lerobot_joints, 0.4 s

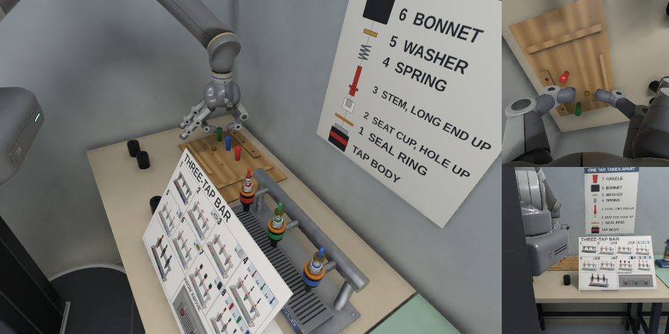R joints -41 50 -26 92 -137 -52 16, 611 228 159, -1 -1 -100, -100 -1 1, 32, tips 0 -29 157, 30 125 157, 0 27 160, -30 124 157. Torso joints 886. Camera 473 -584 703, 22 73 -65, 97 -24 6
{"j1.pos": -41.3, "j2.pos": 50.4, "j3.pos": -26.4, "j4.pos": 91.9, "j5.pos": -137.5, "j6.pos": -52.5, "j7.pos": 15.8, "grip.pos": 21, "thumb_x.pos": 0.0, "thumb_y.pos": -28.8, "thumb_z.pos": 157.4, "index_x.pos": 30.3, "index_y.pos": 124.9, "index_z.pos": 156.7, "middle_x.pos": 0.0, "middle_y.pos": 26.7, "middle_z.pos": 159.9, "ring_x.pos": -30.3, "ring_y.pos": 124.4, "ring_z.pos": 157.0, "t1.pos": 886.2}

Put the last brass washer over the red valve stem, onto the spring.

{"j1.pos": -43.1, "j2.pos": 57.9, "j3.pos": -19.8, "j4.pos": 85.3, "j5.pos": -141.9, "j6.pos": -47.8, "j7.pos": 4.9, "grip.pos": 21, "thumb_x.pos": 0.0, "thumb_y.pos": -28.7, "thumb_z.pos": 157.5, "index_x.pos": 30.3, "index_y.pos": 124.3, "index_z.pos": 156.4, "middle_x.pos": 0.0, "middle_y.pos": 26.0, "middle_z.pos": 159.7, "ring_x.pos": -30.3, "ring_y.pos": 123.9, "ring_z.pos": 157.2, "t1.pos": 886.3}
